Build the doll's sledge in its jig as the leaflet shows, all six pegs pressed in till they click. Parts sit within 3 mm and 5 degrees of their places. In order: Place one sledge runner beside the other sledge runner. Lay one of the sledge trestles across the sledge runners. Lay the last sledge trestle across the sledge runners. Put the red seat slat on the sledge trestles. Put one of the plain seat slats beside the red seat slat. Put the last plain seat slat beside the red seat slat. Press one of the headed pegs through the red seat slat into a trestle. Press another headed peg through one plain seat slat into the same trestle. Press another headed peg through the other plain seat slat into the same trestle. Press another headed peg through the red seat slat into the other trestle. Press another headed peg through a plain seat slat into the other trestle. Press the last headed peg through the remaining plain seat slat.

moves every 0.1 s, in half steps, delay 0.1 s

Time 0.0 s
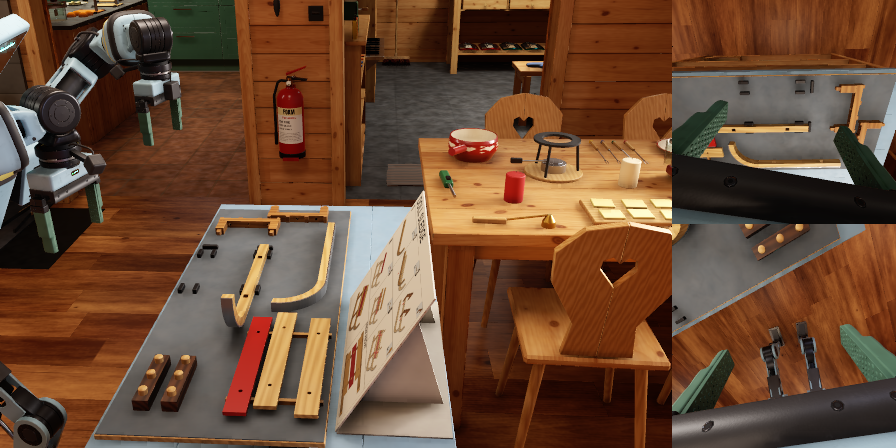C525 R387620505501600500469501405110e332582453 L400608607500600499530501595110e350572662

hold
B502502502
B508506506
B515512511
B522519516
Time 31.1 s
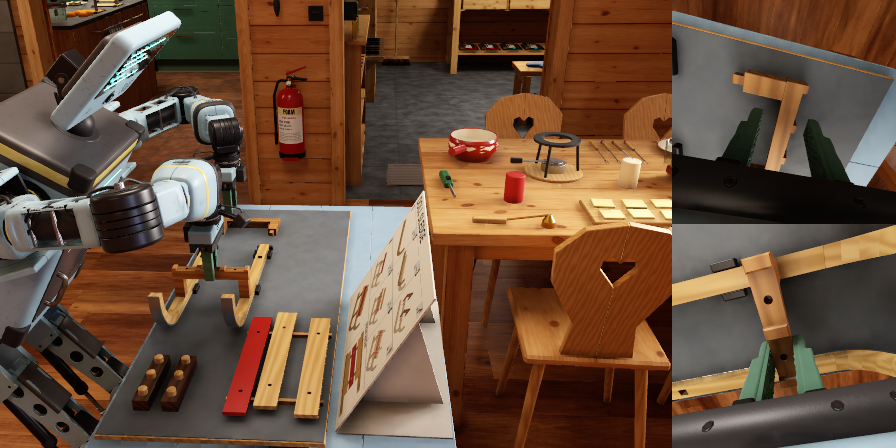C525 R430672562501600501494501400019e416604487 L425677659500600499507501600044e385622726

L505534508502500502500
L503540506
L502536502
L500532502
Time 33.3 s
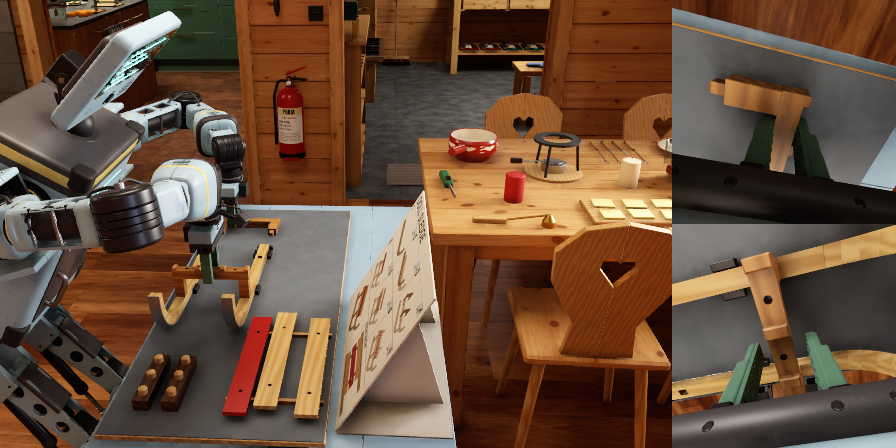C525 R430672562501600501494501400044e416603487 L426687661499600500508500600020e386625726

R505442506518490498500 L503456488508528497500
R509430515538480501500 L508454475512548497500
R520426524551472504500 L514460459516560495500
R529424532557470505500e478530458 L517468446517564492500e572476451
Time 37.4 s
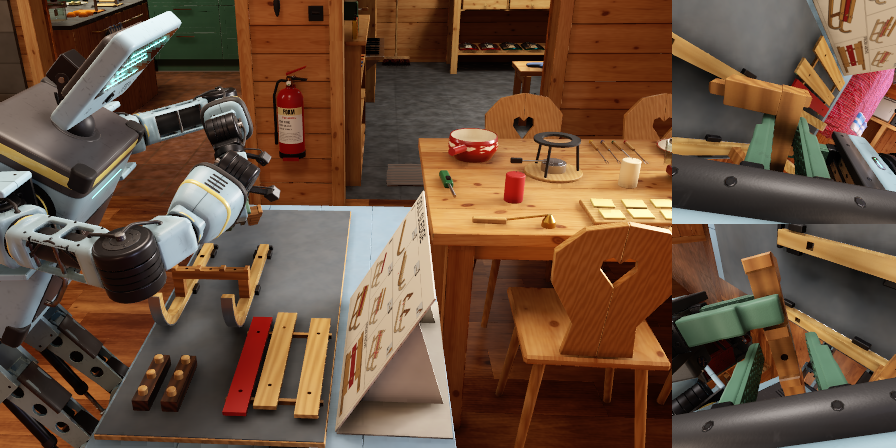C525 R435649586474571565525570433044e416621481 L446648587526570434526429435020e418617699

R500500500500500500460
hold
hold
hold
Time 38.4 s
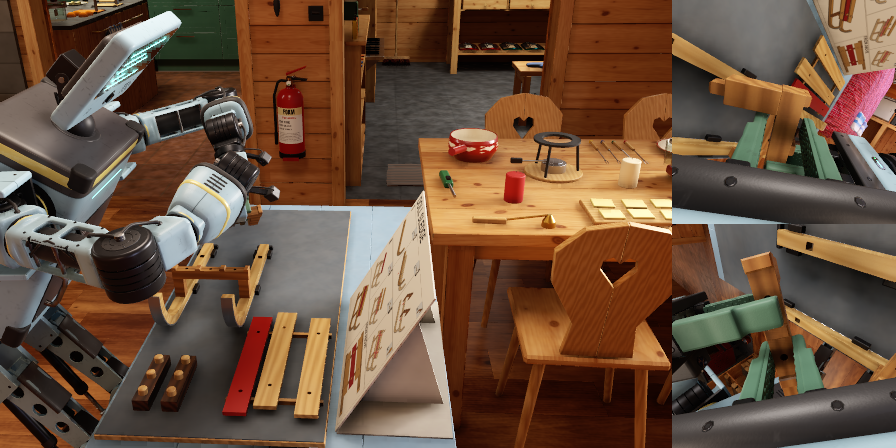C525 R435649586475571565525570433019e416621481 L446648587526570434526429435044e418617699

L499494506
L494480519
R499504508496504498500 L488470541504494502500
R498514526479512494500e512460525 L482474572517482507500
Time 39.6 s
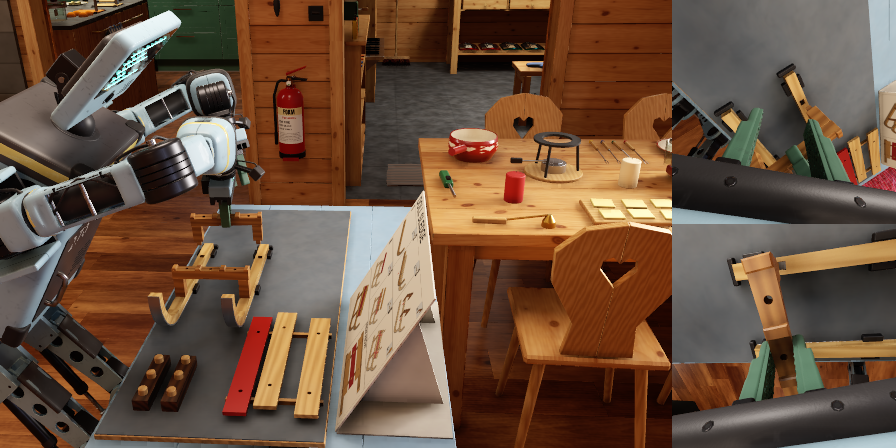C525 R433662606500599510499510401019e423595527 L435648638522595480573470438044e394610721

R498530502484508501500 L479516598520470526500e462512525
R500516500 L481512584516474525500e470512519
R500504498 L484510572512478521500e473508514
L487510557509482515500e477508512
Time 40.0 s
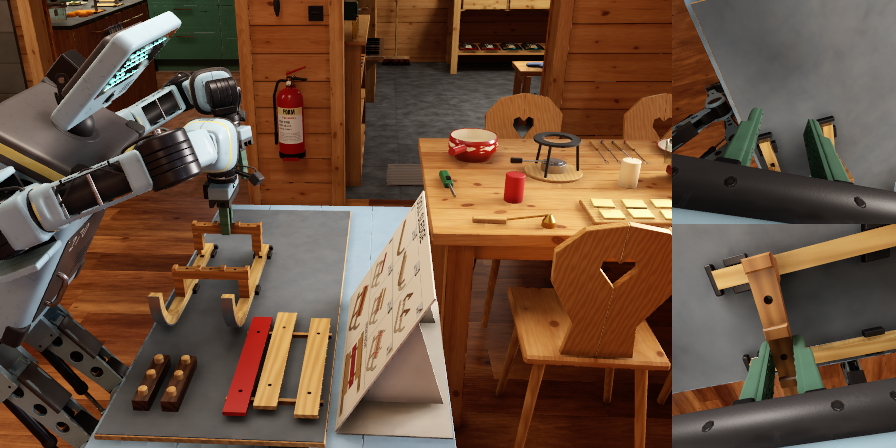C525 R433667607500600500494500400019e423596532 L431651658507600495588492453044e386612725

L490506541507488511500
L496504520
L501502506502498502500
L500500500
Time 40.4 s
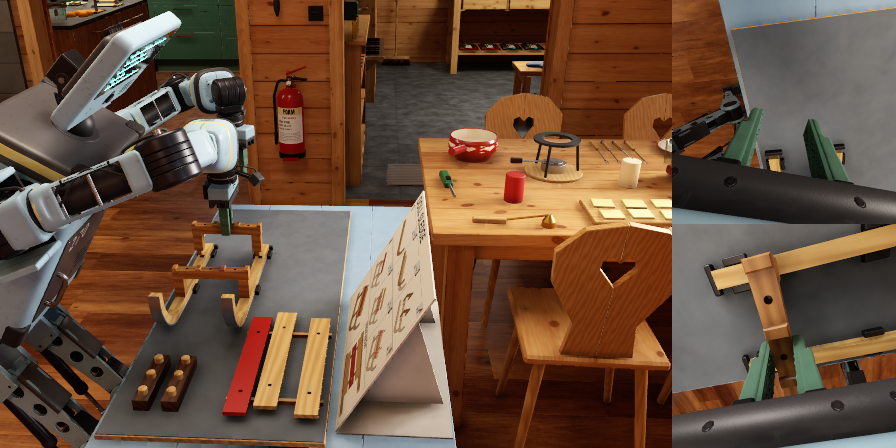C525 R432667606500600501494501400019e423596532 L429652665500600499592500460044e384613726

hold
R500502500500500498500
R504506502
R504508502
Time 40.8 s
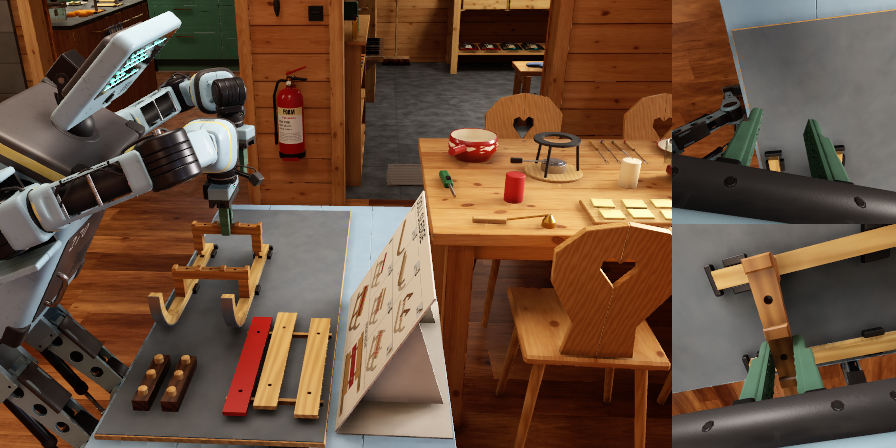C525 R433668606501600501494501400019e423596532 L429652665500600500592500460044e384613726

R504510502
R502510500
R500510500
R500510500
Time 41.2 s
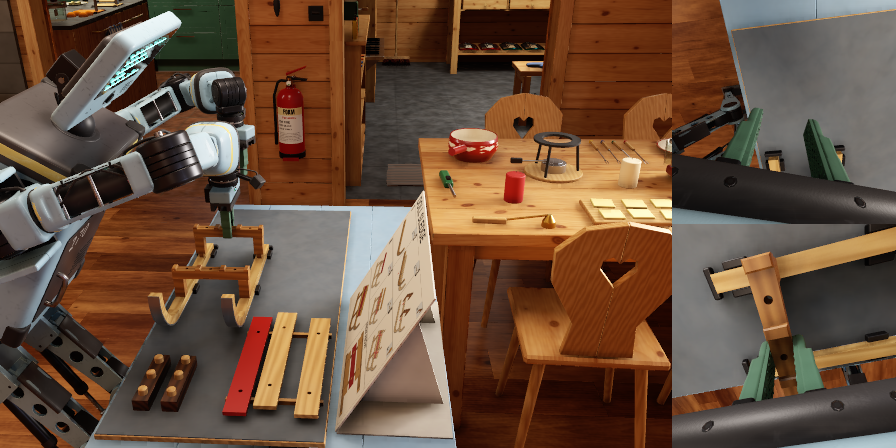C525 R433670607500600501494501400019e423597532 L429652665500600500592500460044e384613726

R500512500
R500512500
R498510500
R498506500
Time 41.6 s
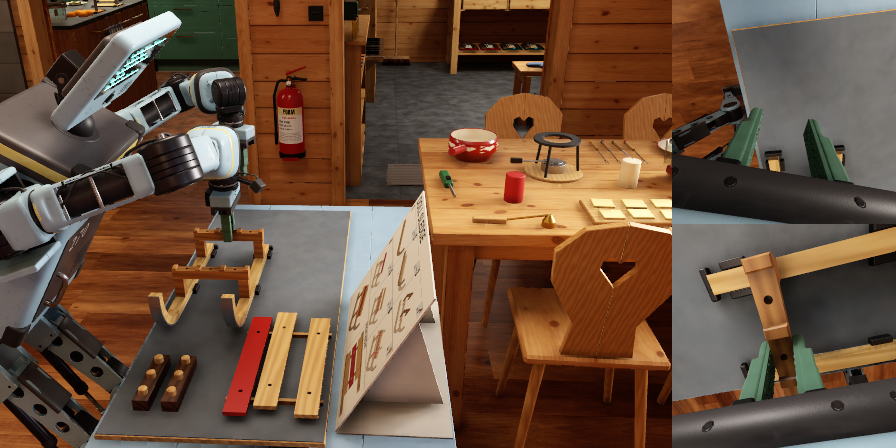C525 R433672607501600501494501400019e424598532 L429652665500600500592500460044e384613726

hold
hold
R500500500
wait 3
R500500500500500500525
hold
hold
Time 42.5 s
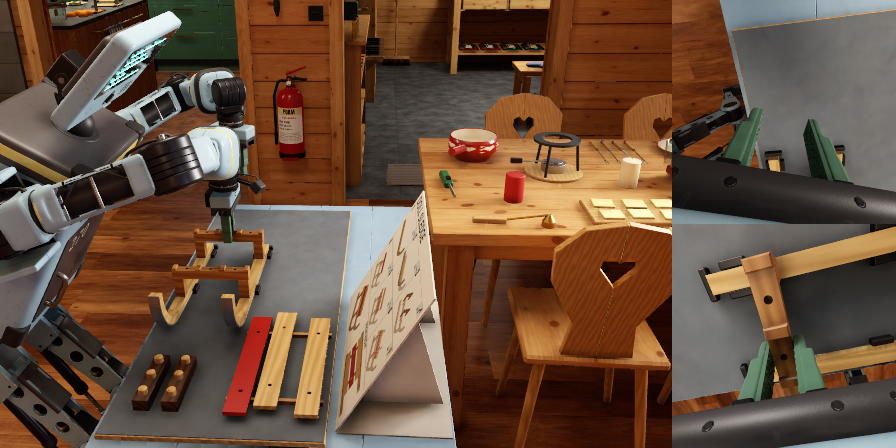C525 R433672607501600501494501400034e424598532 L429652665500600500592500460044e384613726

hold
R500492500
R500472500
R501446494500506500500
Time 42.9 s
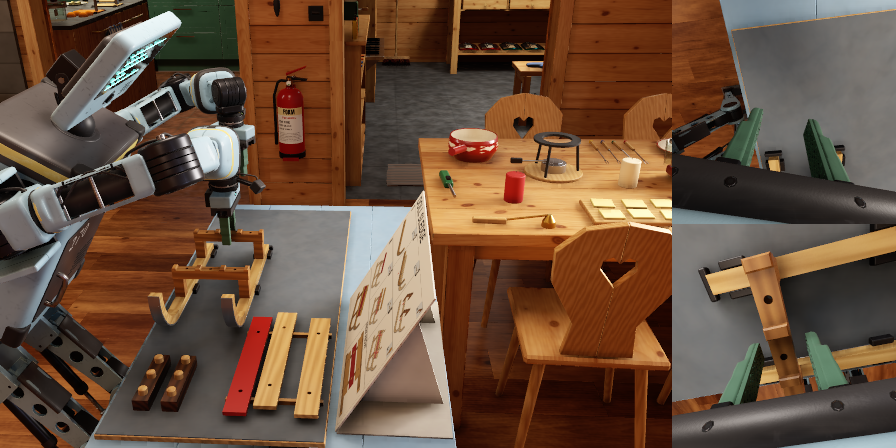C525 R433671607501600500494500400044e423597532 L429652665500600500592500460044e384613726

R502422482500520500500
R508416457500534500500
R517434422500540500500e480456428
R525462395500542500500e478468408
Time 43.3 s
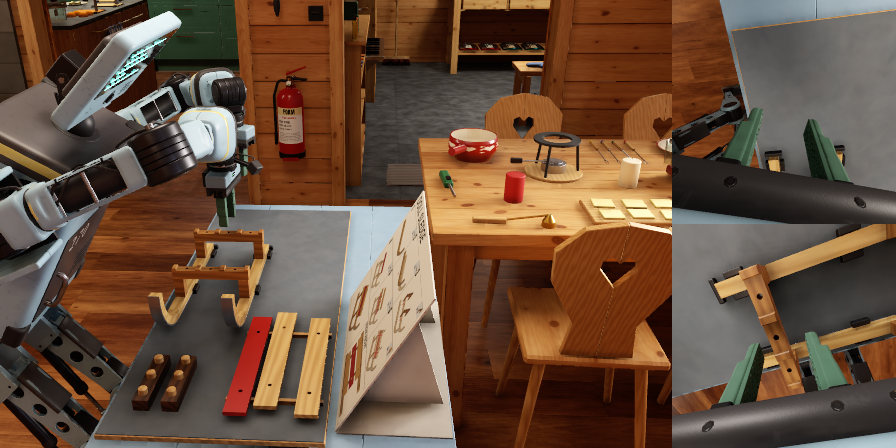C525 R435655600501600501476501403044e420588522 L429652665500600500592500460044e384613726

R528484385500544500500e477482402
R528498381500544500500e475494400
R528502381500544502500e471500402
R528504381498544502500
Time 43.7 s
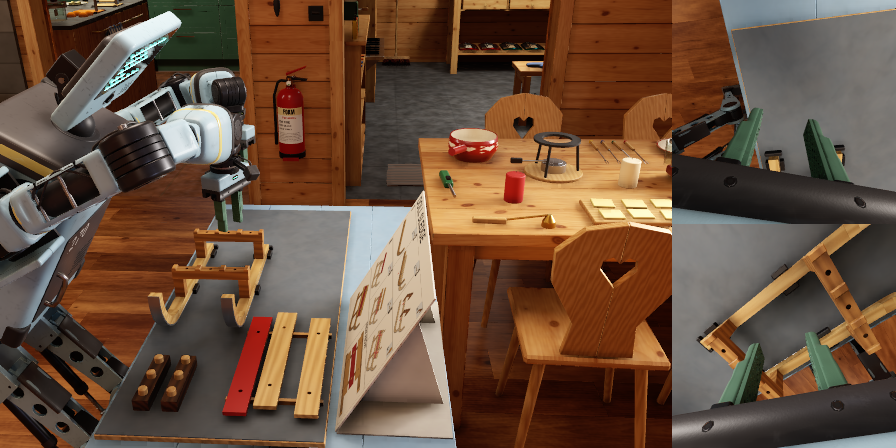C525 R441652575501600501446502416044e415586500 L429652665500600500592500460044e384613726

R530502381498544500500
R530504381498542500500
R528504381500542500500e457510423
R528504381500544500500e454510430
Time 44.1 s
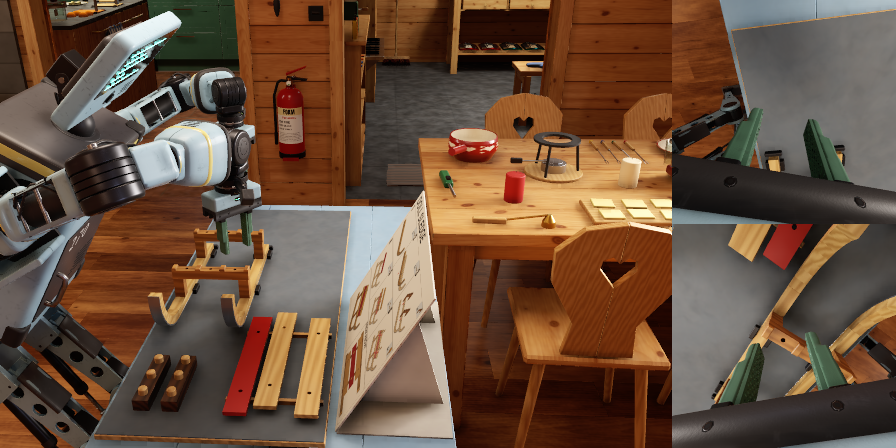C525 R447653549500600501422501438044e406589481 L429652665500600500592500460044e384613726

R528504383500542500500e460528433
R528512383498542500500e466542437
R528528385498544500500e467540445
R525544397500542500500e472534458
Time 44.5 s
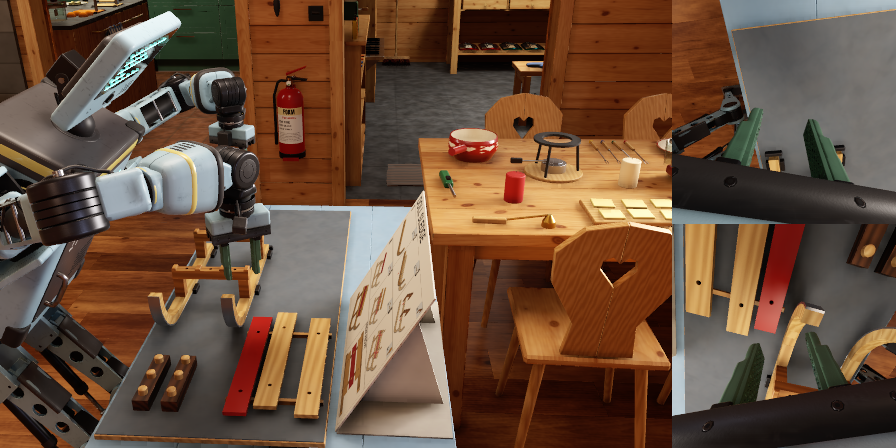C525 R454655523501600501406501466044e398596467 L429652665500600500592500460044e384613726

R519562418500540500500e481534470
R515574438500536500500e490532479
R509576461500530500500
R504568480498524500500
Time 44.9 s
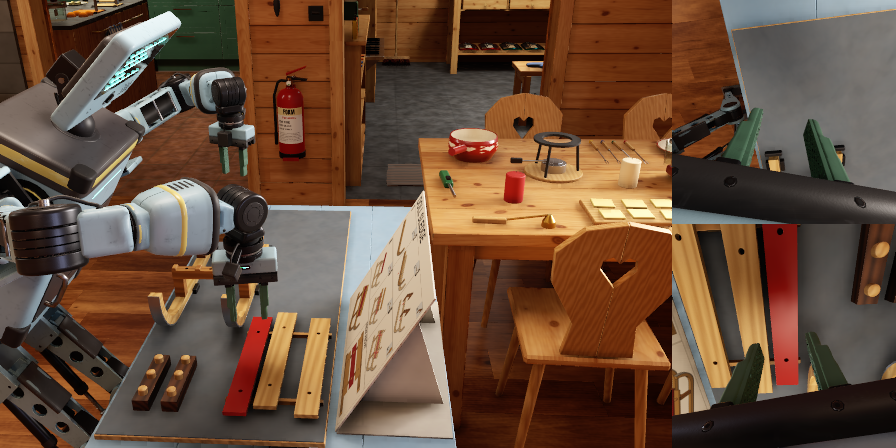C525 R458669506500600501400500494044e396603462 L429652665500600500592500460044e384613726

R501556494498518500500
R502542500500512500500
R500520500
hold
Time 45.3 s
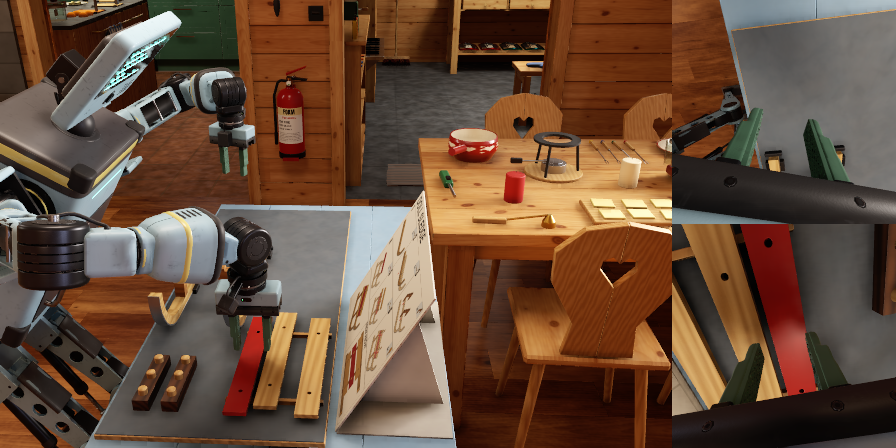C525 R458680505500600501400500506044e397607462 L429652665500600500592500460044e384613726

hold
hold
R494512497500502498470
R487524493
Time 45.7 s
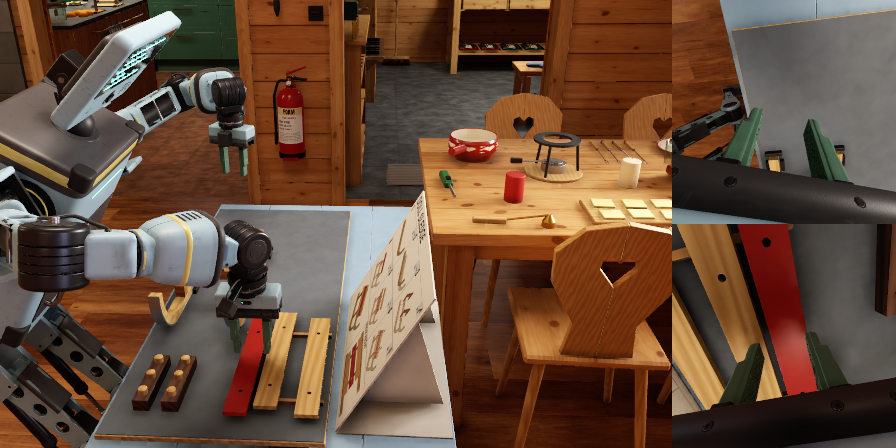C525 R458680505500600501400500506043e396607461 L429652665500600500592500460044e384613726

R490524495
R498518498
R500512500
R500508500
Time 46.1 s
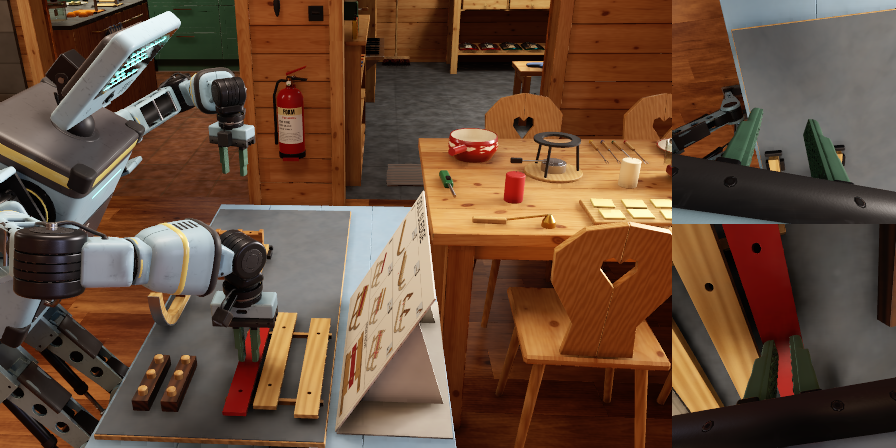C525 R456685504501600501400501507014e396609461 L429652665500600500592500460044e384613726

R496506500
R492506501
R490506501
R490506501
